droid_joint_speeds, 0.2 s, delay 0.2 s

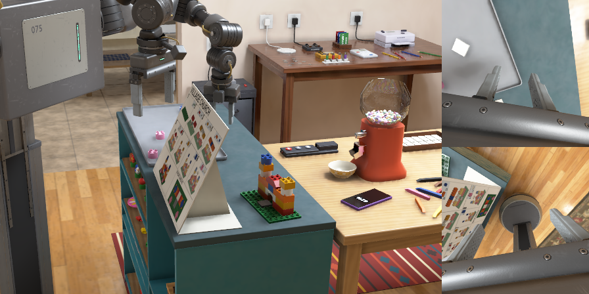R joints 141 -1 -130 108 -36 38 -161, 455 -38 363, 0 0 -100, 0 -100 0, 110. L joints 106 93 -123 118 -79 -14 38, 278 580 119, -2 10 -99, 97 23 0, 47. Torso joints 776. Base. Camera 1295 -1184 803, -47 81 -36, 86 51 2

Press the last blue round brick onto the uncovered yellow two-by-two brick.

[-0.01, -0.01, 0.00, 0.01, 0.00, -0.02, 0.01, 0.00, -0.10, 0.55, -0.02, -0.28, 0.28, -0.09, -1.31, 0.57, 0.007, 0.000, 0.000, 0.00]
